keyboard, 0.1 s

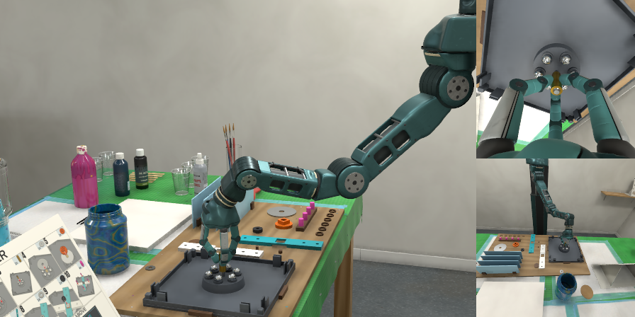R -59 659 1517, 0 100 0, 95 1 -32, 12, tips 0 -13 152, 14 8 152, -12 7 152. Base. Camera 753, -1 25 97, 100 3 0

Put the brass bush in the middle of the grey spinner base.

> f3 x12 thumb 1 0 -1
